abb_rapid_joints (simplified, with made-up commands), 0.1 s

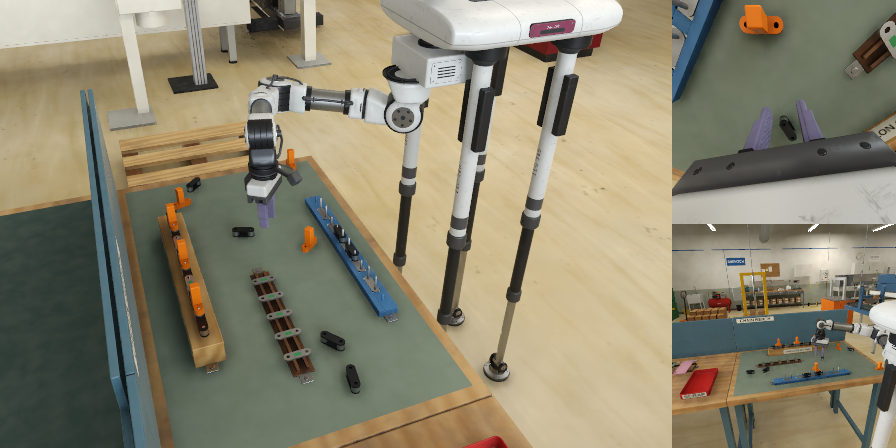R joints 31 94 -80 105 -83 98 -69, 694 180 931, 0 1 -100, 59 81 0, 34. Torso joints 587. Base. Camera 990 1347 1738, -31 -76 -57, -93 37 1
MoveAbsJ [30.9,94.0,-80.4,104.5,-83.3,98.0,-69.3], v10, fine, tool0;
g_MoveTo 34.4;
Set_torso [587.3];
Set_base [0.0,0.0,0.0];

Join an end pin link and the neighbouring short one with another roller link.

MoveAbsJ [33.3,92.5,-82.0,100.4,-86.2,97.3,-86.6], v300, fine, tool0;
Set_base [0.0,-0.1,0.0];
